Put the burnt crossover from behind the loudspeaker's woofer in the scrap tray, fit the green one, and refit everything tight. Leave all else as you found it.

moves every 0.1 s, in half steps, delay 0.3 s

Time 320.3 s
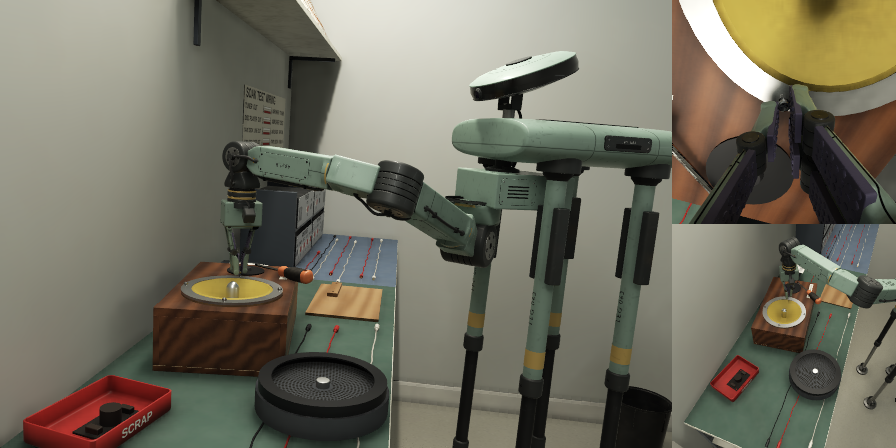C508 R449574563500600500408500461007e530521525

R505504497501614498500
R505502497500620500500
R503502495500622500500
R503502495500618500500
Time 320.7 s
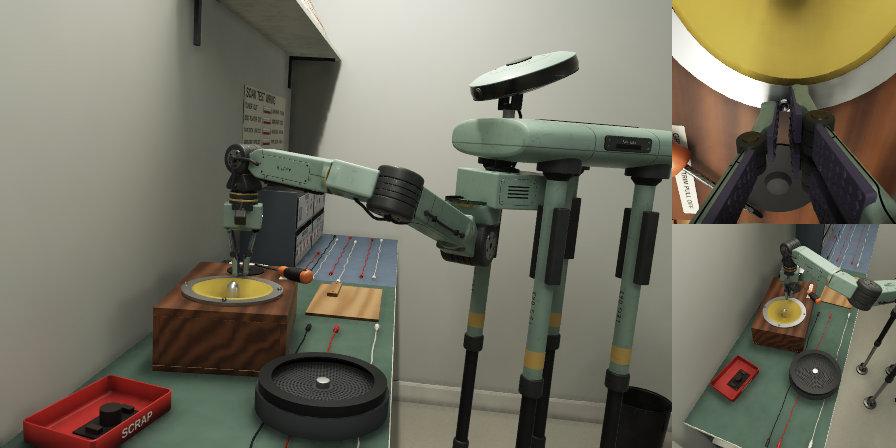C508 R450575564500600499401500511007e530525523

R502502494500618500500
R502502494500620500500
R500502492500620500500e496528493
R498502493498618499500e495528495
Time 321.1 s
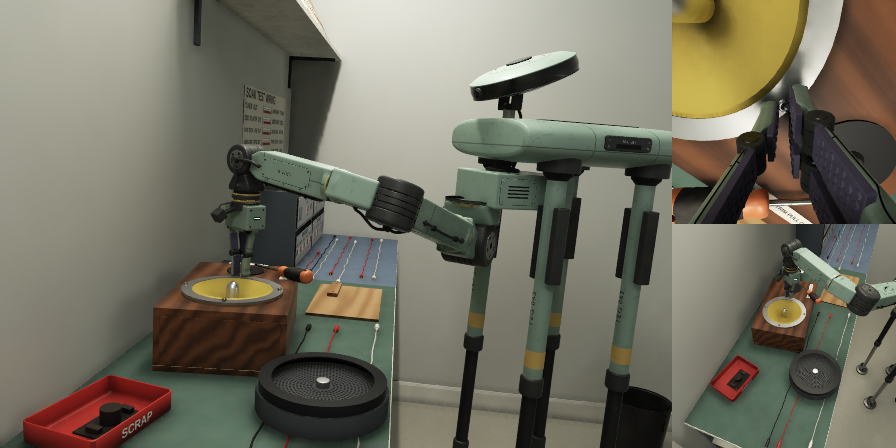C508 R451575563500600500435500576007e530528521

R498502493499620502500e501502498
R496502493500618500500
R495502495500620500500
R493502496500620500500
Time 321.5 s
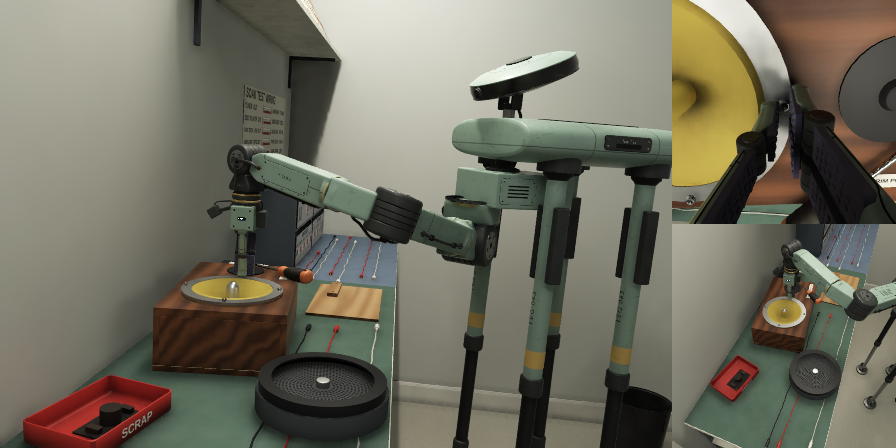C508 R451575562500600500513500599007e529533520

R493502496499620502500e501488502
R492502498499618502500e501482504
R492502498500618500500
R492502500500618500500
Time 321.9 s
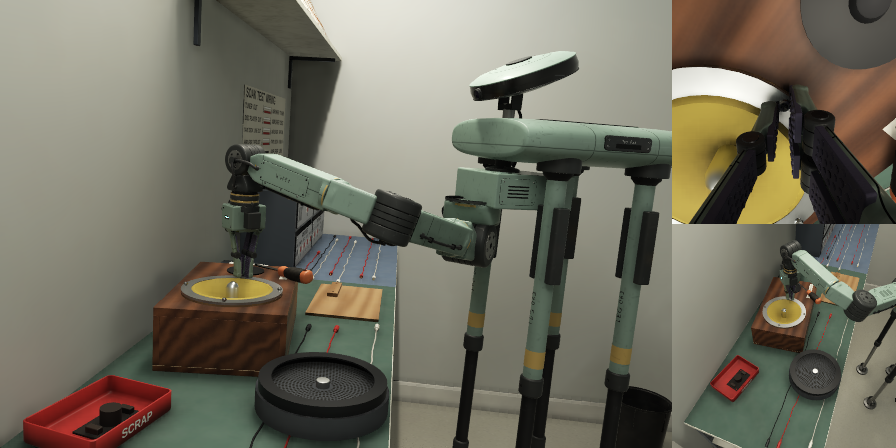C508 R451575561500600501589500546007e529533520

R493502502500618500500e497494505
R493502502500618500500
R495502505500620500500
R497502505500620500500
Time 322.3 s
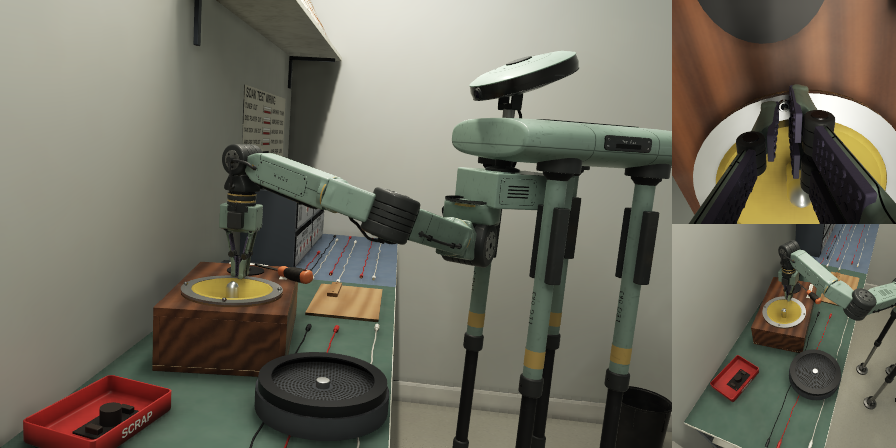C508 R449575561500600501594500466007e528533521

R497502505500620500500e499492504
R498502506500614500500e501484504
R499498504500574500500
R500494500
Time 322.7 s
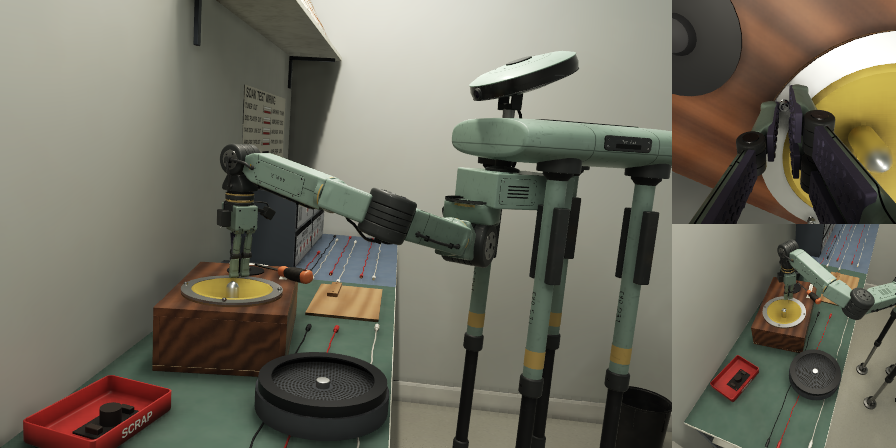C508 R448575562501600500537500407007e527533522

hold
R500494500502500501500
hold
hold
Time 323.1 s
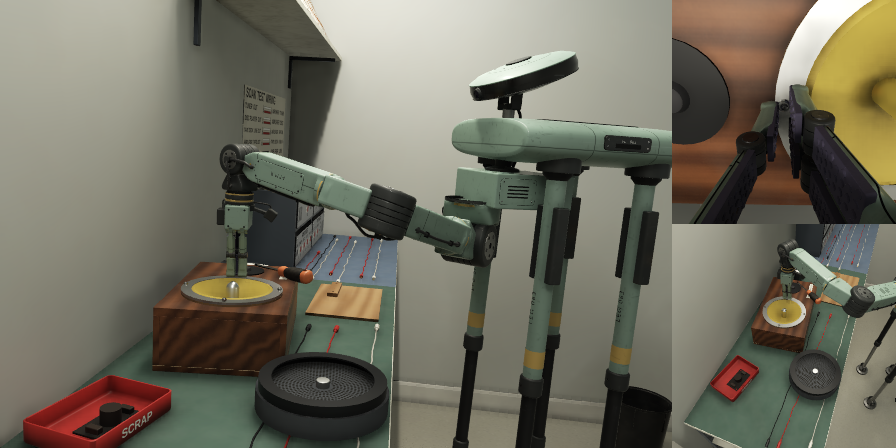C508 R448575562501600500505500400007e527532522

hold
hold
R500478500500498500500
R500458500500490500500
R500462500500456500500
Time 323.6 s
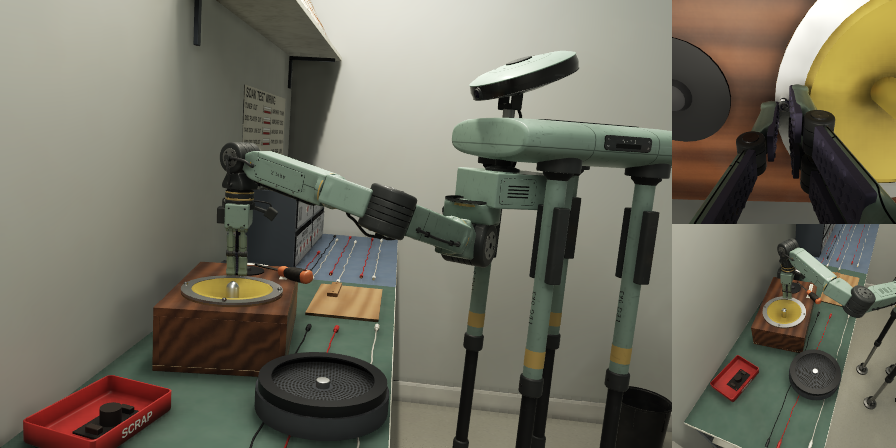C508 R448574562501600501505501400007e527532522

R502484501500418500500
R502498501500392500500
R501500502500388500500
R499498502500386500500
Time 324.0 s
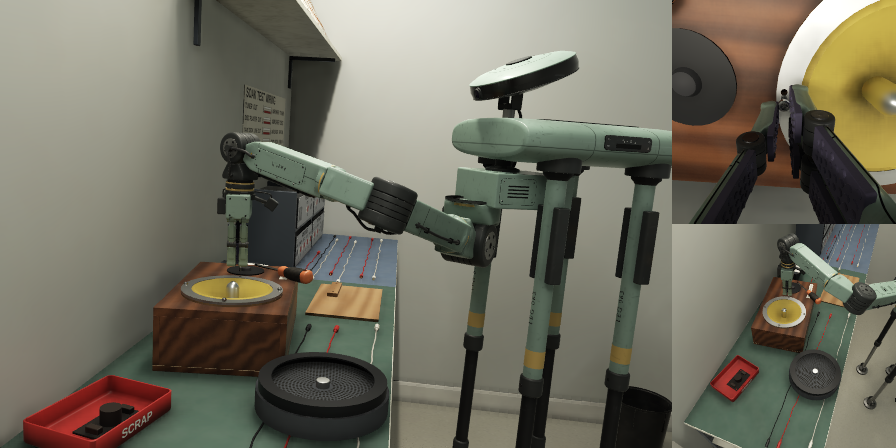C508 R448568562501600501525501403007e527528524

R500498500500384500500
R500500500500386500500
R502500501500384500500
R501498502500384500500e507482504
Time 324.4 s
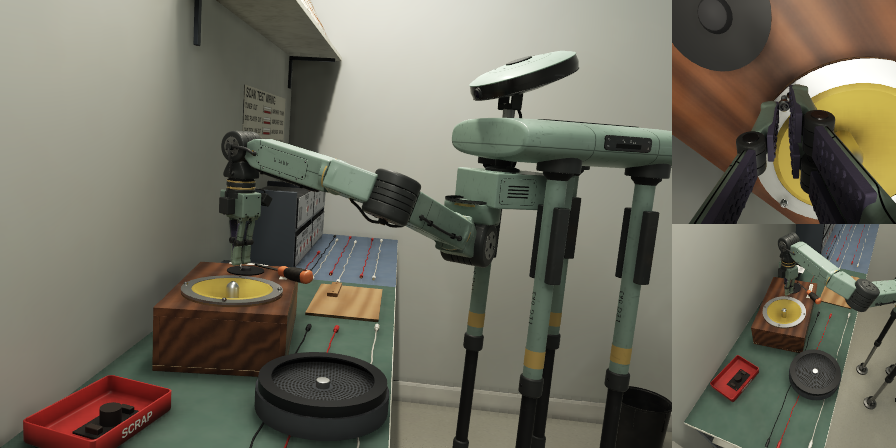C508 R448568562500600501586500450007e529523524

R500498500500384500500e504492501
R499500502500386500500
R499500502500382500500e500502500
R501498502500386500500
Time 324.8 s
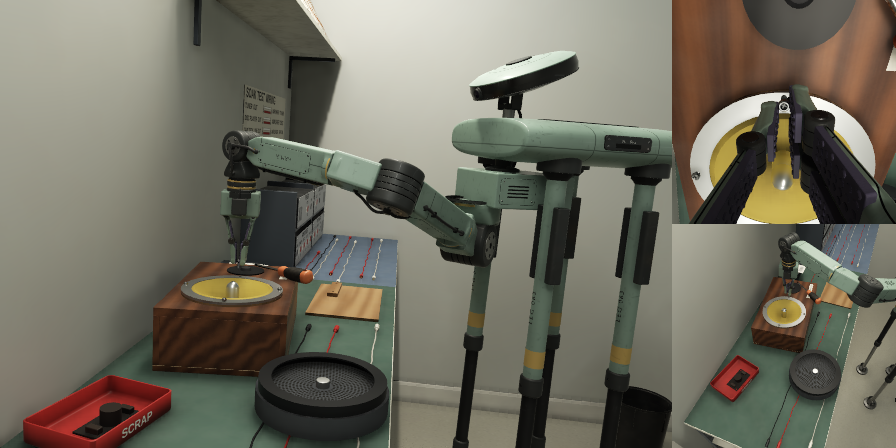C508 R449568563500600500596500528007e530520525

R502500501500386500500e502498501
R502500501500384500500e499504498
R500500500500384500500
R499500502500384500500e500500500
